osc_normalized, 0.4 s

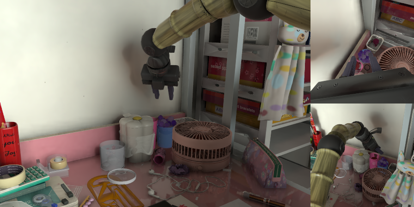R 589 521 190, 61 -7 -79, -11 -99 0, 37. Camera -336 426 394, 96 13 -24, 14 -99 2

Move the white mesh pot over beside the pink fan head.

[0.266, -0.279, -0.188, 0.004, 0.020, -0.286, 0.32]
